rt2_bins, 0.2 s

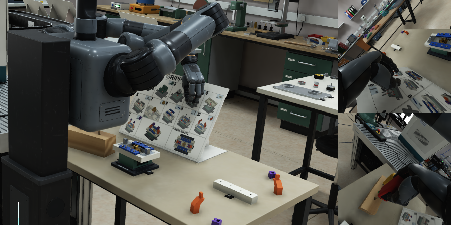R 274 191 232, 0 1 -100, -25 97 1, 35, tips 17 19 124, 26 71 124, 6 71 125, -14 43 56. L 560 6 208, 0 0 -100, 34 94 0, 19, tips 17 -29 123, 25 -64 125, 6 -64 125, -13 -41 67. Base. Camera -892 -1221 734, 71 64 -29, 69 -72 8

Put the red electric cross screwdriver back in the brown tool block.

0 128 128 119 128 128 128 202 128 128 128 128 128 128 128 128 128 128 128 128 128 128 128 128 128 128 205 128 128 128 128 128 128 128 128 128 128 128 128 128 128 128
